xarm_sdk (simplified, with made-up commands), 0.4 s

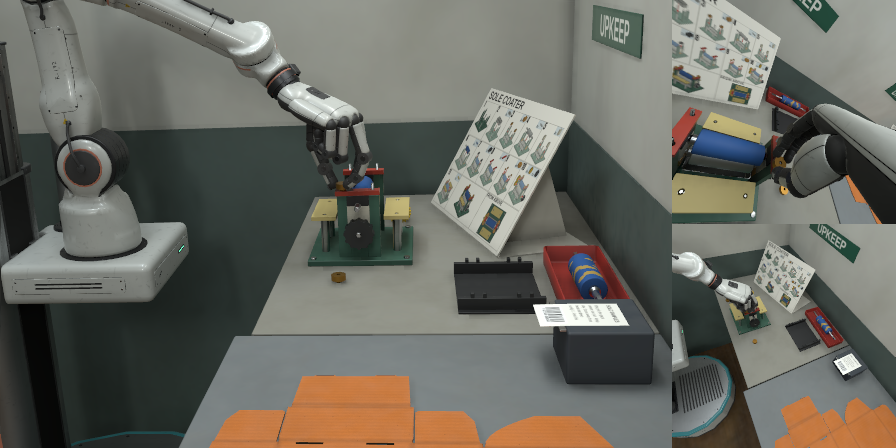R 546 -29 165, 9 -4 -99, 93 -36 10, 14, tips 20 48 176, 34 83 177, 9 85 177, -14 61 80, -31 59 72. Base. Camera 669 -1569 532, -9 96 -28, 100 8 -5
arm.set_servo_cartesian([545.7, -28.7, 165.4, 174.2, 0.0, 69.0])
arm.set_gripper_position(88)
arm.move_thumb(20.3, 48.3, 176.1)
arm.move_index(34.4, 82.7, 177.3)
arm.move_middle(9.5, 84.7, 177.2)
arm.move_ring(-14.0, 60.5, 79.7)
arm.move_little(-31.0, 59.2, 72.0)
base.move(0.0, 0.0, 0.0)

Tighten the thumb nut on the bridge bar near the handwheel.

arm.set_servo_cartesian([546.7, -30.0, 166.0, 173.5, 0.3, 44.9])
arm.set_gripper_position(3)
arm.move_thumb(27.5, 83.4, 161.5)
arm.move_index(30.9, 69.1, 172.2)
arm.move_middle(7.7, 68.9, 170.0)
arm.move_ring(-14.6, 60.1, 80.2)
arm.move_little(-30.4, 59.2, 71.9)
base.move(-0.1, -0.1, 0.0)
